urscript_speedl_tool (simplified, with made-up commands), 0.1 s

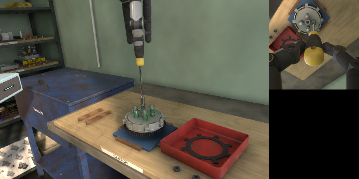R 7 60 618, 0 100 0, 4 0 100, 26, tips 0 -26 175, 30 94 176, 0 24 177, -30 94 176. Camera 371, -2 32 95, 100 7 0

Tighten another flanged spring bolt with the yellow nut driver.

speedl(in_tool([-0.004, -0.001, 0.006, 0.00, 0.00, 1.63]), a=5)
rq_move(236)
set_thumb([0.000, 0.000, 0.000])
set_index([0.000, 0.000, 0.000])
set_middle([0.000, 0.000, 0.000])
set_ring([0.000, 0.000, 0.000])
